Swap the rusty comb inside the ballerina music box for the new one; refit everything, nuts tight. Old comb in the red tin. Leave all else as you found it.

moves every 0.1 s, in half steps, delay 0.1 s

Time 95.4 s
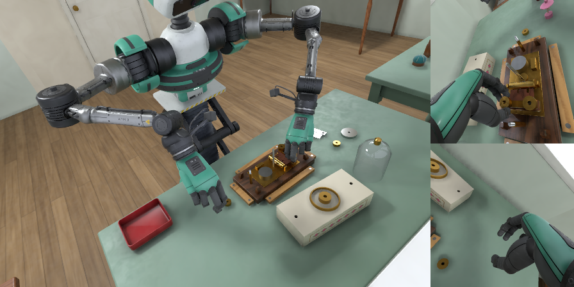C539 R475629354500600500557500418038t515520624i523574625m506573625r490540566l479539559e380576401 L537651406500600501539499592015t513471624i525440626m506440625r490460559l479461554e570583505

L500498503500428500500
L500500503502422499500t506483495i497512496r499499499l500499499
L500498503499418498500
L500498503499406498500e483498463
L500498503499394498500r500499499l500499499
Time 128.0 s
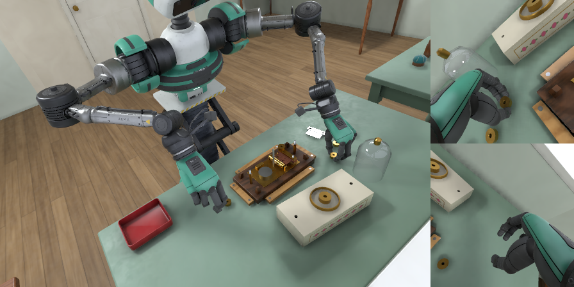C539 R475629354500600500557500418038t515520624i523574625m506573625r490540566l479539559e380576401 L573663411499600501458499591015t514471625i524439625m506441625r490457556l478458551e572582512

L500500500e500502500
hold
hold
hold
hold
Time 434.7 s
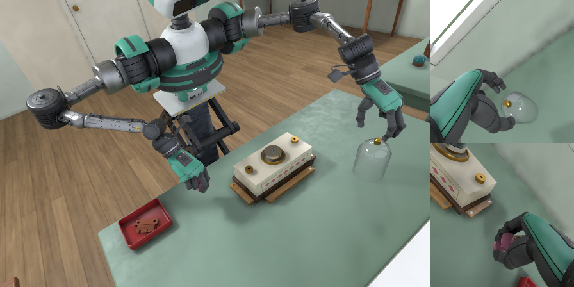C539 R461648383500600500577500436015t516530624i524560625m506561626r490540560l479539554e360584415 L589623392500600500443500582057t515490624i524417625m507417625r490460566l479461559e566573497

R494426475500530500500
R496442481501524502500r500501498l500501499
R498458487501516502500 L498498501
R499476491498510501500
Rr499501499l500501499
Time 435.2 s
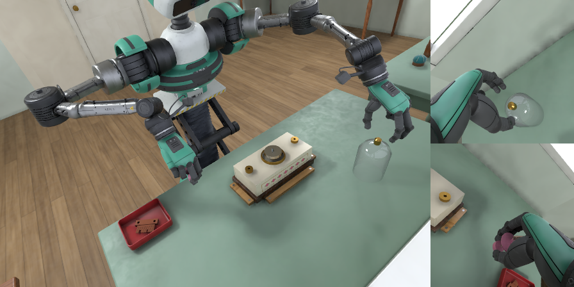C539 R460631377500600500559500419015t516530625i524559625m506561626r490542557l479540552e361581414 L592624391500600500443500582057t515490624i524417625m507417625r490460566l479461559e565574496

R500498500500500500500
hold
hold
Lt500501500i499498500m500499500
Lt500506501i499492501m499495501r500500504l500501502
Lt500514501i498487501m499488501r499497529l502504514
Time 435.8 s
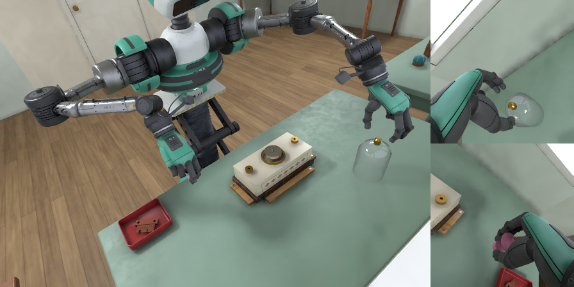C539 R460629377500600500558500418015t516530625i524559625m506561626r490542556l478541551e361581413 L592624391500600500443500582058t515490624i524417625m507417625r490460566l479461559e565574496

Lt501519499i498482499m498482500r498469552l499488540
Lt501516498i498487499m498482499r496445548l493456545
Li499491498r499443525l492436526
Lr500466504l493451504
Lr501483498l499475493
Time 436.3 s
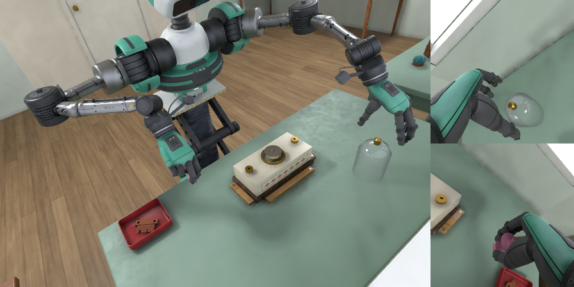C539 R460629377500600500558500418015t516530625i524559625m506561626r490542556l478541551e361581413 L592624391500600500443500582096t515512623i521396625m504395625r487411624l473422610e565574496

Lr500492498l500491495
R512500506 L500510500r500495499e499496498
R531500512 L500530503
R555500522 L501552502r500499500
R576498532e565474454 L501572502
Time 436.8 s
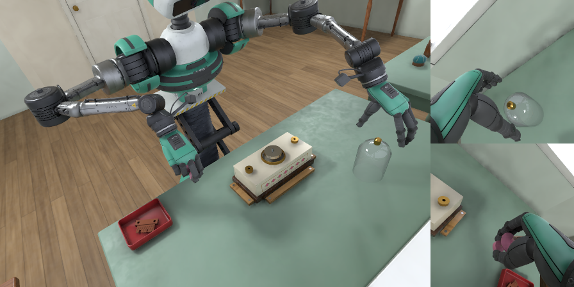C539 R462629378500600500558500418015t516530625i524559625m506561626r490542556l478541551e364580412 L592627391501600500443500582096t516512623i521394624m504394625r488393622l472399604e565574496

R591498539e582468449 L500576500
R596498542e596470452 L500572500
R596500542e600476458 L501558502
R596498542 L500538500
R594498543 L498522501
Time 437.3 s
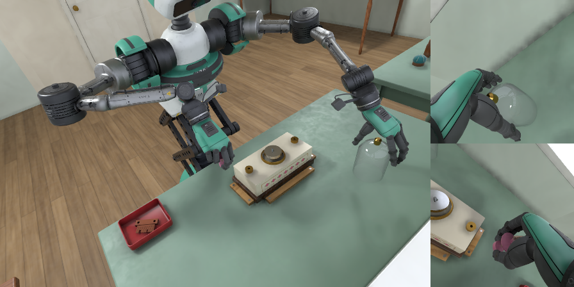C539 R485629387500600500558500418015t516530625i524559625m506561626r490542556l478541551e385573400 L592645391500600500443500582096t516513623i521394624m504394625r488393622l472399604e566582495

R594500543
R593500542e606488491
R593502542e605486499
R584504539
R572508532499500498500
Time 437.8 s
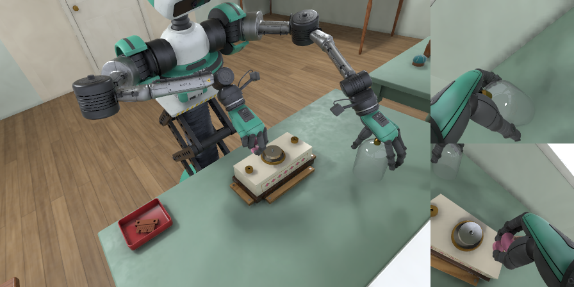C539 R507630397500600500558501418015t516530625i524559625m506561626r490542556l478541551e413570396 L592648391500600500443500582096t516513623i521394624m504394625r488393622l472399604e566584495

R549514521
R528518512
R511516505
hold
hold
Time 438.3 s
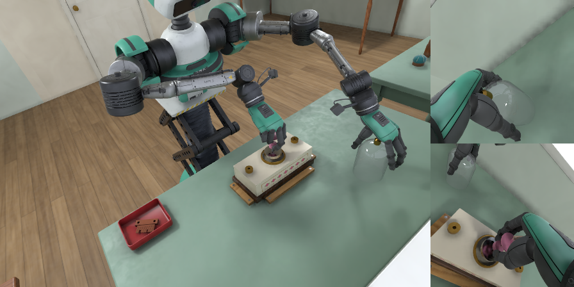C539 R522633404500600500557500418015t516530625i524559625m506561626r490542556l478541551e426572397 L592648391500600500443500582096t516513623i521394624m504394625r488393622l472399604e565583495

hold
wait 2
R498500501
R497502502
R498506501
R498510501
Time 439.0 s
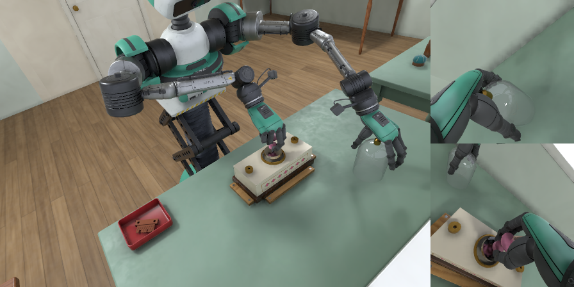C539 R521634404500600500558500418015t516530625i524559625m506561626r490542556l478541551e426572397 L592648391500600500443500582096t516513623i521394624m504394625r488393622l472399604e565583495

R501512502
R501512502
R500510500
R498510501
R498510501
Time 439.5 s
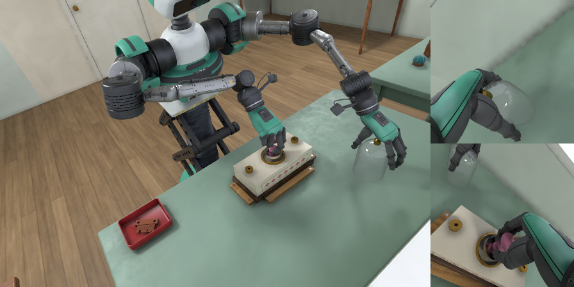C539 R521637404500600500557500418015t516530625i524559625m506561626r490542556l478541551e427574397 L592648391500600500443500582096t516513623i521394624m504394625r488393622l472399604e565583495

R500510500
R500506500
R500500500
hold
R500500500
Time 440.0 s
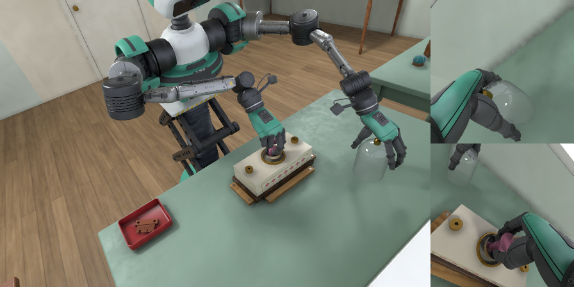C539 R521638404500600500557500418015t516530625i524559625m506561626r490542556l478541551e427574397 L592648391500600500443500582096t516513623i521394624m504394625r488393622l472399604e565583495

hold
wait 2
Rt500510498i499495499m500495498l500501500 Lt499496501i500509501m500505500r500504500l500504502
Rt500502500i500499500m500499500l500501500 Lt499495501i500510501m500506500r500505500l500505503
Rt500499500i500501500m500501500l500499500 Lt500493501i500508501m500506500r500505500l500505503
Rt500499500i500502500m500502500l500499500 Lt500493500i500506500m500506500r500505500l500504502
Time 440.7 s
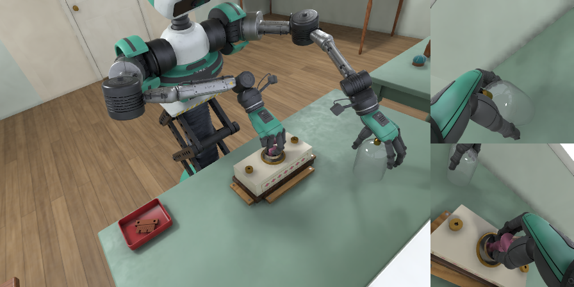C539 R521638404500600500558500418016t515529625i524559626m506561626r490543556l478542551e427574397 L592648391500600500443500582094t515509624i521402625m504398625r488397622l473403606e565583495

Rt500499500i500502500m500502500 Lt500494500i500506500m500506500r500505500l500504502
Rt500498500i500503500m500502500 Lt500499500i500501500m500506500r500505500l500505502
Rt500493500i500508500m500507500r500499502l501500501 Lm500505500r500505500l500505501
R498496501t500487499i500513499m500513499r501497503l501499505 Lm500505500r500505500l500505501
R498478501t500481499i499516500m500516500r500498506l501500504 Lt500497500i500501500m500501500r500506500
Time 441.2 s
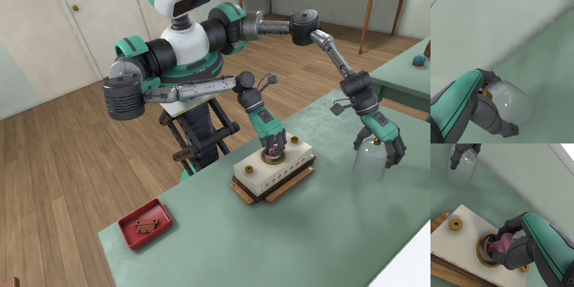C539 R521638404500600500558500418024t515526625i524564626m506565626r490542556l478541551e427574397 L592648391500600500443500582083t515505624i521406625m504406625r488404621l473411609e565583495

R500456500t500481499i499517500m500516500r500499504l501499503 Lt500491501i500504500m500501500r500506500l500497500
R500434500t500484500i500517500m500516500l500500502 Lt500485502i500507501m500502501
R500422500t500486500i500517500m500517500r500500502 Lt500483502i499509501m500505500
R494430495t500486500i500517500m500517500r500500502l500500502e489464505
R485448489t500488499m500515500r500500502e480472502 Li499511501m500507500r500502500
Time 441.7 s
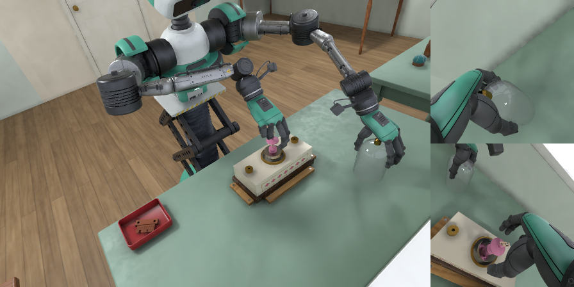C539 R521626404500600500557500418077t515500624i524591626m506591626r490540562l478540556e425570397 L592648391500600500443500582080t515501625i521406625m504406625r488411621l472410609e565583495

R462470473i500508498r500500502l501500502
R438486458r500500502
R420496446r500500502
R414500444l500499501
R411502440e401510506
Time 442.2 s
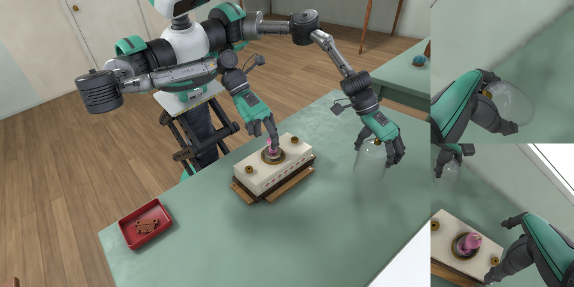C539 R509618396500600500558500418096t515488623i524602626m506606626r490540565l479540559e411568396 L592648391500600500443500582079t515501625i521407625m504407625r488412621l472410609e566583495

R411504440
R412504442
R412508442
R414504441
R415504442
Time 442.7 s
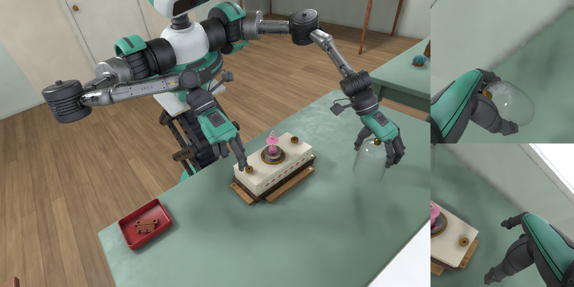C539 R487619380501600500558499418096t515488623i524602626m506606626r490540566l478539560e386573400 L592648391500600500443500582079t515501625i521407625m504407626r488412622l472410609e565583495

R425504450
R437504459
R454502469
R469500478
R485500489
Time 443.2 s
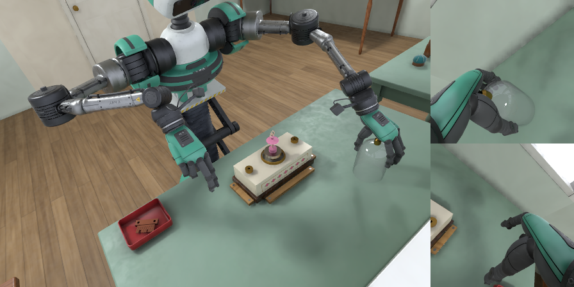C539 R469620368500600500558499418096t515488623i524602626m506606626r490540566l478539560e370577407 L592648391500600500443500582079t515501625i521407625m504407626r488412622l472410609e565583495

hold
hold
Lt499485501r500502500
hold
hold
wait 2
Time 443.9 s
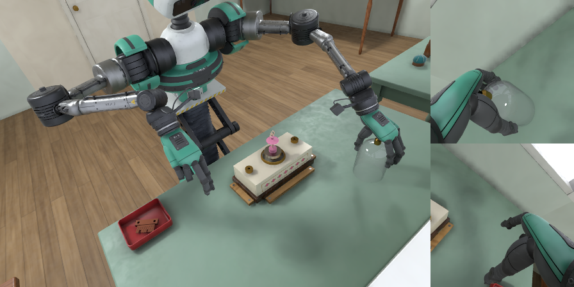C539 R467621367500600500557500418096t515488623i524602626m506606626r490540566l478539560e369578407 L592648391500600500443500582079t515501624i521407625m504407626r488412622l472410609e565583495

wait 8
L500480500
L500460500
L500452500
L498462501
L500476500
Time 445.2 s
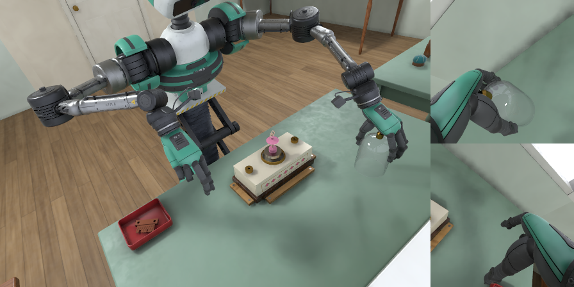C539 R467621367500600500557500418096t515488623i524602626m506606626r490540566l478539560e369578407 L592641391500600500443500582079t515501624i521407625m504407626r488412622l473410609e566581495

L500490500
hold
hold
hold
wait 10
L494476502
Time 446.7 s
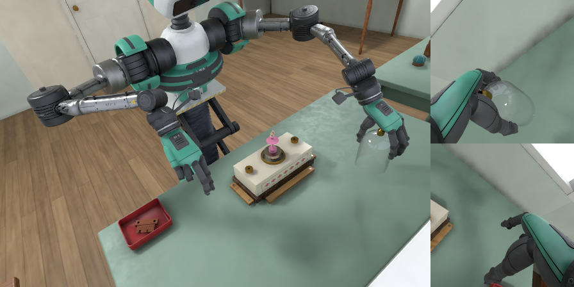C539 R467621367500600500557500418096t515488623i524602626m506606626r490540566l478539560e369578407 L592639391500600500443500582079t515501624i521407625m504407626r488412622l473410609e566580495

L485452503
L463428507
L441422510
L423424513e503454518
Re500494500 L410434515e499456513
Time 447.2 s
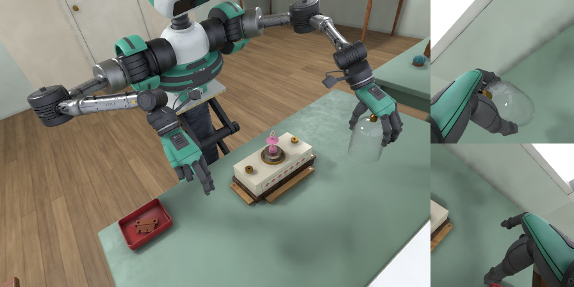C539 R467621367500600500557500418096t515488623i524602626m506606626r490540566l478539560e369578407 L583625393501600500443501582079t515501624i521407625m504407626r488412622l473410609e567574498

L404442517e497462510
R500496500500500500500 L403442515e493464505
L401450516e490468500
L398448516e487466495
L398448516t501485501
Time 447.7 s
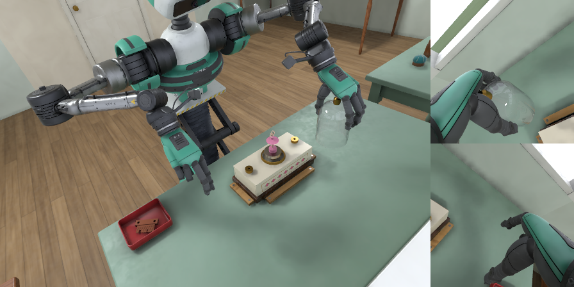C539 R467620367500600500557500418096t515488623i524602626m506606626r490540566l478539560e369577407 L558610397501600500443501582079t515501624i521407625m504407626r488412622l473410609e566564501

L399450517
L401448516
L399454517
L404466517e472468478
L413480512e472470478
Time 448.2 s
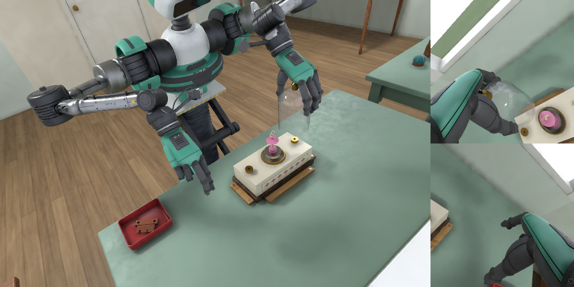C539 R467620367500600500557500418096t515488623i524602626m506606626r490540566l478539560e369577407 L532598401501600500443501582079t515501624i521407625m504407626r488412622l473410609e561556497

L438512509
L460542506
L485576503
L496592501
L500594500e507532490
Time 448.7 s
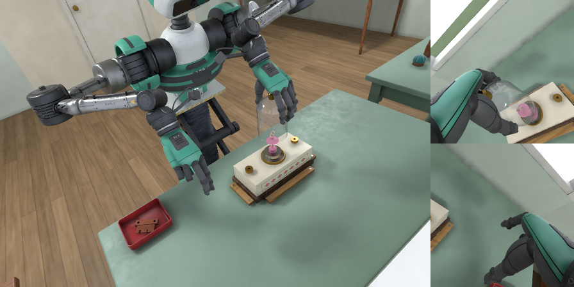C539 R467621367500600500557500418096t515488623i524602626m506606626r490540566l478539560e369577408 L520608403501600500443500582079t515501624i521407625m504407626r488412622l473410609e557555492

L500582500
L498560501
L498538501
L501518502
L501506502t499486501
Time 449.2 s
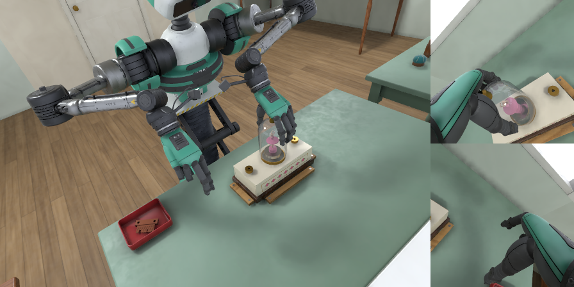C539 R467620367500600500557500418096t515488623i524602626m506606626r490540566l478539560e369577407 L520624403500600500443500582079t515501624i521407625m504407626r488412622l473410609e559562490

hold
hold
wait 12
L500500500
L500504500
L498506501
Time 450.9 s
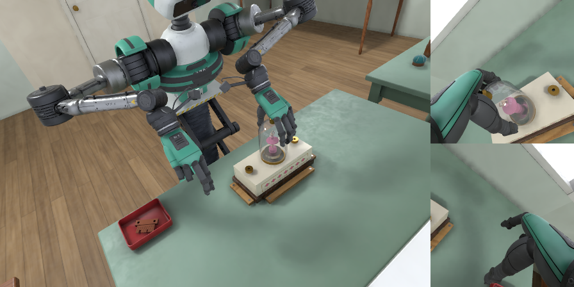C539 R467621367500600500557500418096t515488623i524602626m506606626r490540566l478539560e369577407 L520625403500600500443500582079t515501624i521407626m504407626r488412622l473410609e559563490

L500508503
L500508503
L500508500
L500508500
L500508500
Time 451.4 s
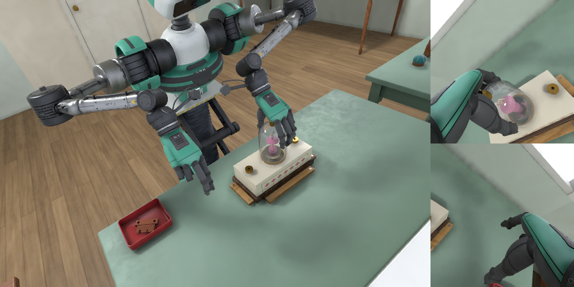C539 R467621367500600500557500418096t515488623i524602626m506606626r490540566l478539560e369577407 L520628403500600500443500582079t515502624i521407626m504407626r488412622l473410609e559564490

L500508500
hold
hold
hold
hold
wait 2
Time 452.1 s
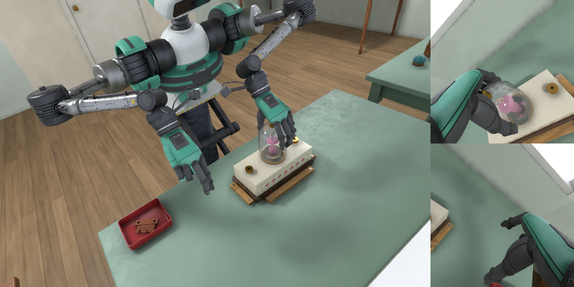C539 R467620367500600500557500418096t515488623i524602626m506606626r490540566l478539560e369577407 L520629403501600500443501582079t515502624i521407626m504407626r488413622l473410609e559565489

hold
L500500500500500500500
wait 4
L500498500
hold
hold
hold
L500502500t500491501i500506501m501503500r500501500
Lt500499500i500501500m500501500r500501500
Lt500501500i500499500m500499500r500499500l500499500
Lt500501500i500498500m500498500r500498500l500498499
L500502500t500501500i500498500m500498500r500497500l500498499
L501498502t500502500i500497500m500497500r500497500l500497499
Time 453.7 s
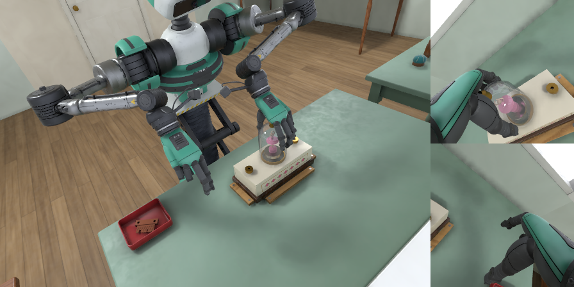C539 R467621367500600500557500418096t515488623i524602626m506606626r490540566l478539560e369577407 L520629403501600500443501582084t514505624i521405626m504405626r487411622l473410609e559565489

L501480502t500506500i500493500m500492500r500490500l499489496
L500456500t500509499i500490499m500489500r500484500l499485493
L500432500t501505499
L501420502r500492500e494464512
L505426504
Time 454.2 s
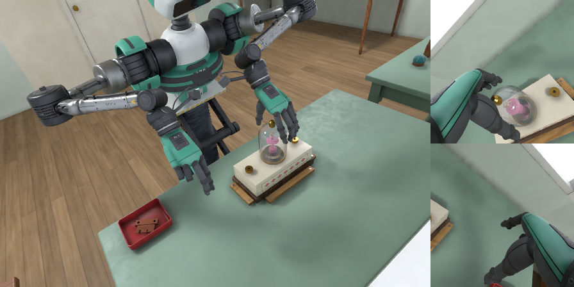C539 R467621367500600500557500418096t515488623i524602626m506606626r490540566l478539560e369577407 L520619403501600500443501582096t515513623i521396625m504394626r487395622l472398603e559562491

L514444510
L535466525
L558484540
L576496552
L586500559e539512583
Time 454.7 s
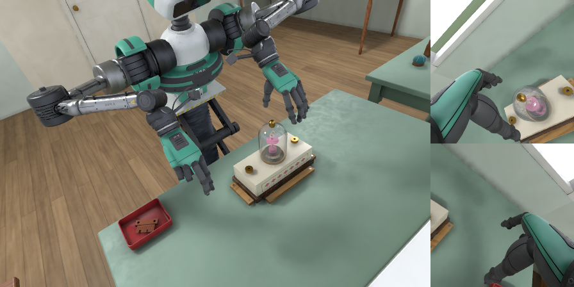C539 R467621367500600500557500418096t515488623i524602626m506606626r490540566l478539560e369578407 L529609409501600500443501582096t515513623i521396625m504394626r487393622l472397603e563558499

L587504561
L587502561
L587506561
L589504560e517526586
L587504561e510526584
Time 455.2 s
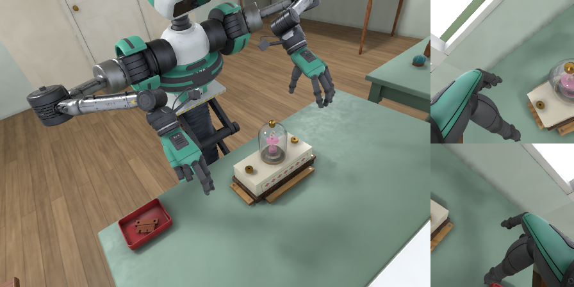C539 R467621367500600500557500418096t515488623i524602626m506606626r490540566l478539560e369577407 L552610424500600499443501582096t515513623i521396625m504394626r487393622l472397603e572564522

L583504559e504524578
L574506553
L563504544
L546502531
L531500520
